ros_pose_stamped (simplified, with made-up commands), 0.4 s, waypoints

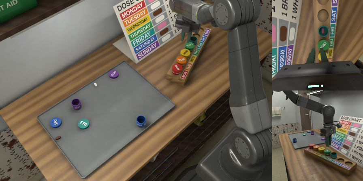R 596 -271 949, 0 0 -100, -92 -39 0, 17. Base. Camera 45 540 1856, 44 -39 -81, -68 -74 -2
pose: {position: {x: 0.5964, y: -0.2708, z: 0.9489}, orientation: {x: -0.834, y: 0.551, z: 0.001, w: 0.001}}
gripper: {position: 0.0173}
base: {forward: 0.0000, left: 0.0000, turn_left: 0.000}

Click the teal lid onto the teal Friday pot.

pose: {position: {x: 0.5995, y: -0.1430, z: 0.9502}, orientation: {x: -0.862, y: 0.506, z: 0.002, w: 0.001}}
gripper: {position: 0.0573}
base: {forward: 0.0000, left: -0.0001, turn_left: 0.000}
